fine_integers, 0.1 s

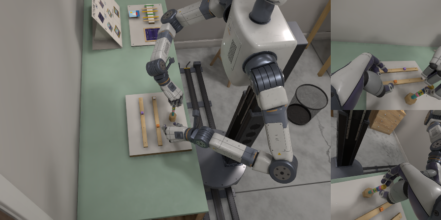R 340 -3 188, 1 0 -100, -73 69 -1, 16, tips 15 31 124, 23 62 125, 6 62 125, -10 41 65, -22 40 58. L 381 132 191, 7 -74 -67, -100 -10 0, 20, tips 15 -22 124, 15 -71 126, 6 -43 74, -10 -41 66, -21 -39 59. Base. Camera 541 828 1388, -10 -55 -83, -99 14 3
33961,-332,18762,-12434,28806,-109,1613,1475,3114,12449,2328,6233,12549,586,6221,12548,-1034,4081,6537,-2197,3951,5845,38111,13236,19139,18224,-16538,8061,1993,1521,-2216,12399,1499,-7116,12551,584,-4303,7381,-1006,-4074,6623,-2095,-3941,5935,0,0,0

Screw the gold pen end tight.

33856,-242,18870,-19020,25002,3,1601,1473,3126,12448,2305,6186,12547,586,6176,12549,-1036,4085,6556,-2092,3955,5902,38092,13243,19153,18214,-16537,8068,2000,1508,-2229,12399,1476,-7066,12547,570,-4320,7412,-1011,-4071,6575,-2064,-3945,5943,2,4,0
